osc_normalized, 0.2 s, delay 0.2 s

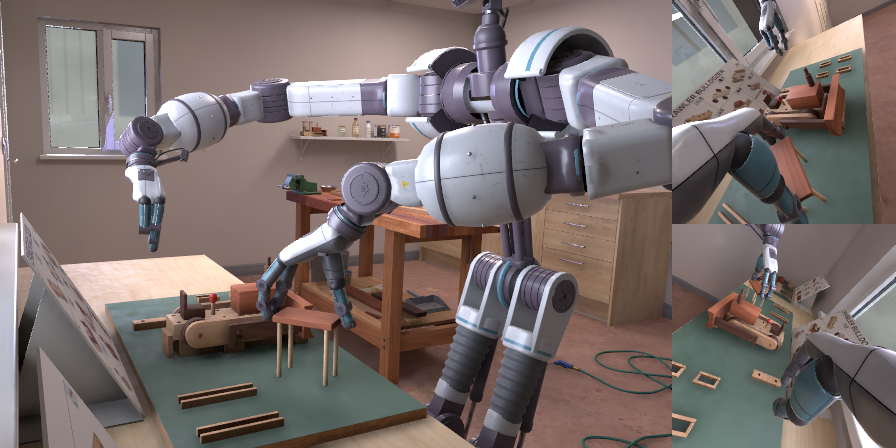R 761 -259 185, 0 0 -100, 18 98 0, 13, tips 21 35 153, 23 81 155, 9 54 92. L 591 199 130, -1 0 -100, -66 75 1, 119, tips 22 13 152, 34 -129 154, 9 -130 155. Base. Camera 1010 1079 437, -46 -87 -15, -89 46 3

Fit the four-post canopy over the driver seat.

[0.000, 0.000, 0.000, 0.000, 0.000, 0.000, 0.79, 0.000, 0.000, 0.000, 0.000, 0.000, 0.000, 0.000, 0.000, 0.000, -0.001, 0.000, -0.003, 0.000, 0.000, 0.000, -0.94, -0.006, -0.042, 0.008, 0.001, 0.018, 0.004, 0.000, 0.020, 0.000, 0.000, 0.000, 0.000]
